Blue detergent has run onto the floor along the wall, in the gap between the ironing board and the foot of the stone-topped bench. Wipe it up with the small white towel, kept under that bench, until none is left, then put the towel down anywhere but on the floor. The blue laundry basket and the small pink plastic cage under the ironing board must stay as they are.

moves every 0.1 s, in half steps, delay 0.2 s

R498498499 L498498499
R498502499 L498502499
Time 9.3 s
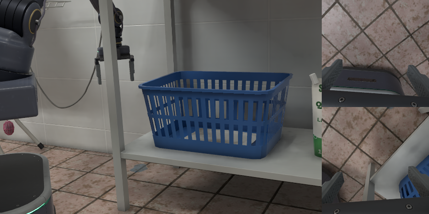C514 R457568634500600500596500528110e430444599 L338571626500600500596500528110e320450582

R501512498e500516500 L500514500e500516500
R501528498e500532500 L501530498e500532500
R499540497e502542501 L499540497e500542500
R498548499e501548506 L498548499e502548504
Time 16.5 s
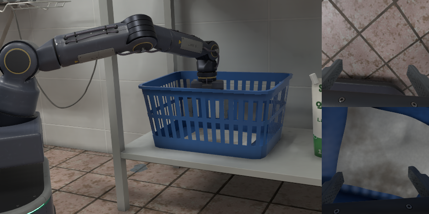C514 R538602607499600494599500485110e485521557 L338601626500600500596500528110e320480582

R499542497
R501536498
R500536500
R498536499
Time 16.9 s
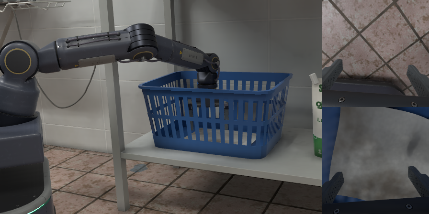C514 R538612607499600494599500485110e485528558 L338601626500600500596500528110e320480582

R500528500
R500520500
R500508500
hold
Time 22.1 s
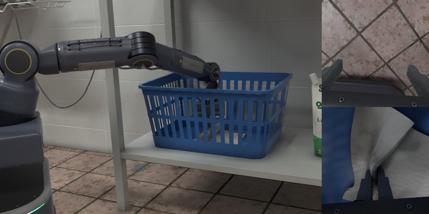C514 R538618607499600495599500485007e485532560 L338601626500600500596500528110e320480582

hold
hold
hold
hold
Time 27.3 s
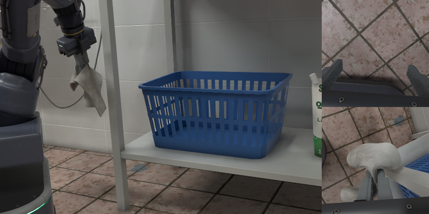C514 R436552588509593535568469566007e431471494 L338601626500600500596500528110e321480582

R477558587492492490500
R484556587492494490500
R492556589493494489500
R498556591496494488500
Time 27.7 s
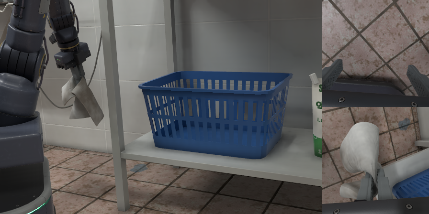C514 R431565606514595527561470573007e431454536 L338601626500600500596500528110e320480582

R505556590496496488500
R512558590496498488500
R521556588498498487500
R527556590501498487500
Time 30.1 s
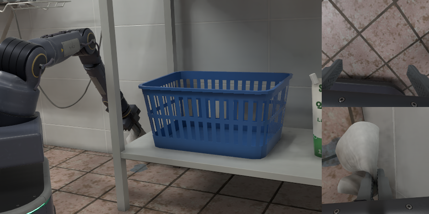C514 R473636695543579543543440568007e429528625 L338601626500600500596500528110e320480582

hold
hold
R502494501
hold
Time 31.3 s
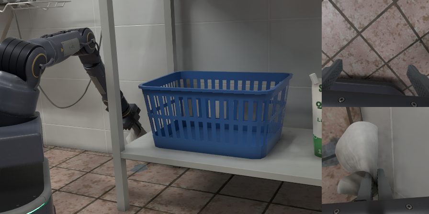C514 R473637696543579543543440568007e429529625 L338601626500600500596500528110e320480582

R503572507
R504578509
R504572512
R509560508
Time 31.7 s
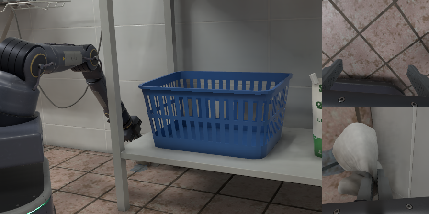C514 R474653697543579543543440568007e431547623 L338601626500600500596500528110e320480581

R515540502
R520522491499500497500
R517510480
R513504475
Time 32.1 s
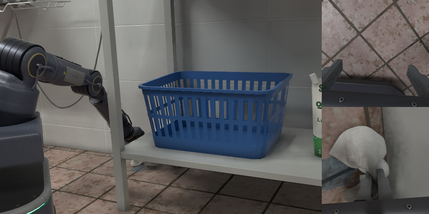C514 R477663697544579543542440568007e433564617 L338601626500600500596500528110e320480582

R509504475498500499500
R504504472
R502502471497502501500
R498500468494502501500
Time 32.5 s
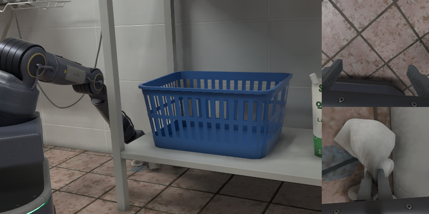C514 R479665692544579542542441569007e433560618 L338601626500600500596500528110e320480582

R496500469492502502500
R488500469490502505500
R486500470487502506500
R483500471486502508500
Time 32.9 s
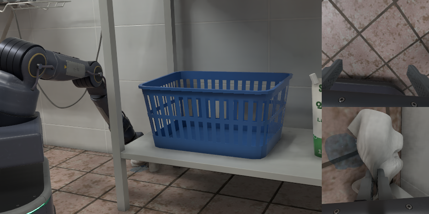C514 R478665685543583537544446571007e434555620 L338601626500600500596500528110e320480582

R481500474488502509500
R477500476489502507500
R476498478489500507500
R473498483490500508500
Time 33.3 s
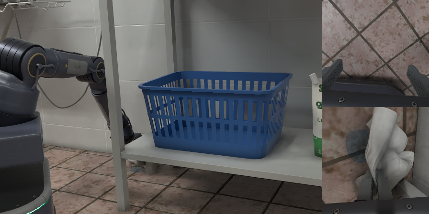C514 R474666680539588528548455575007e437551620 L338601626500600500596500528110e320480582

R472500488492500509500
R469502493495500508500
R472500496497500505500e503500499
R470500503498500503500
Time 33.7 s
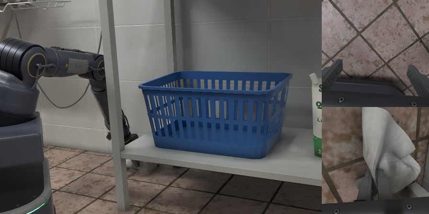C514 R468667677533592522550463578007e438549619 L338601626500600500596500528110e320480582

R472500506501500503500
R474500512
R478498517504500500500
R484498523507500497500
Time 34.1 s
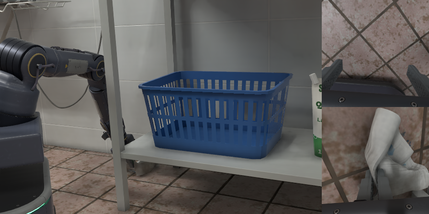C514 R462667678531592522551464578007e436549620 L338601626500600500596500528110e320480581

R488498528509498494500
R492500528511498493500
R497500531513498494500
R503500530515500495500
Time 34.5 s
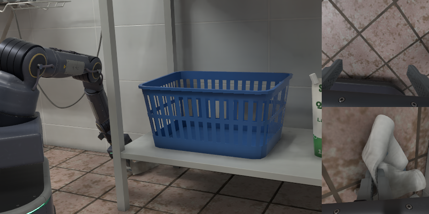C514 R459668683534590527549459577007e432551621 L338601626500600500596500528110e320480581

R504500531515498495500
R510500530513498494500
R514500527513498494500
R516500527515498495500
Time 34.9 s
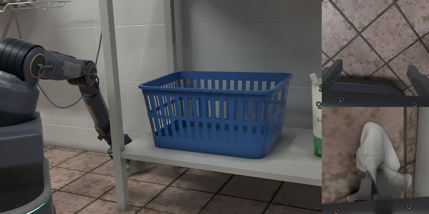C514 R460668691537585537546448572007e427556622 L338601626500600500596500528110e320480581

R516500527513500494500
R517502522509500494500
R520500517
R524500510
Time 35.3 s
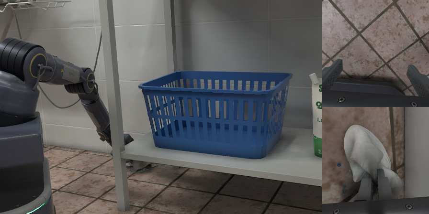C514 R463669696540580545544440567007e426563620 L338601626500600500596500528110e320480581

R528502501501500498500
R524502491499502497500
R522500488
R514500490499500497500
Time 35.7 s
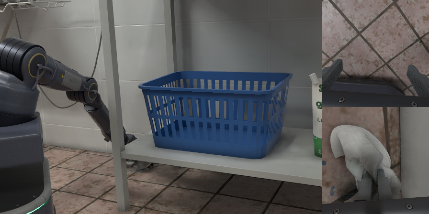C514 R469670697541579544543440567007e428569616 L338601626500600500596500528110e320480581

hold
hold
hold
hold
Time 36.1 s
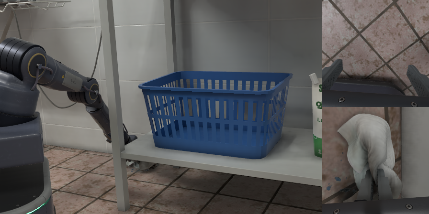C514 R471670696542579544543440567007e429569616 L338601626500600500596500528110e320480581

hold
R511498493
R520500487498502499500
R525502483
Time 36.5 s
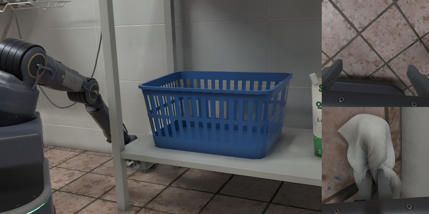C514 R471670695542579544543440568007e429569616 L338601626500600500596500528110e320480581

R524502484499500497500
R524500484498500496500
R521500485497502498500
R515500479496502500500
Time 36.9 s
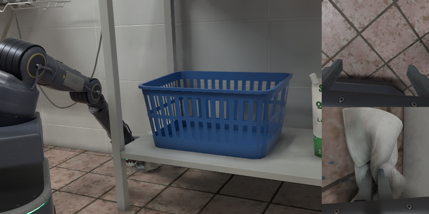C514 R477671692544579542542440568007e432569615 L338601626500600500596500528110e320480581

R508500472494502501500
R500498469492502502500
R496498469488502504500
R491500469487502506500
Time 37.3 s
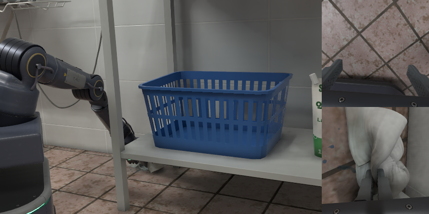C514 R479671687544581538544443570007e434565616 L338601626500600500596500528110e320480582

R487500468487502506500
R483498471487500506500
R479500473488500509500
R480500476488502509500
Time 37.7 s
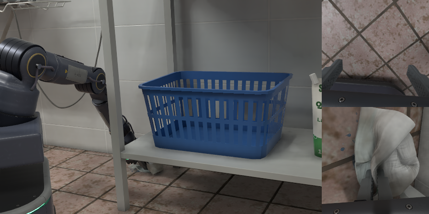C514 R476672680541586530546452575007e436559617 L338601626500600500596500528110e320480581

R480498476489502507500
R479498477490500508500
R477500481491500511500
R476498482491500511500
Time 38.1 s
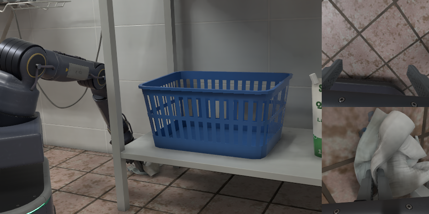C514 R472672675535591522550462578007e439555617 L338601626500600500596500528110e320480581

R473498486492500509500
R472500488495500508500
R471498489495502508500
R473498495496500507500
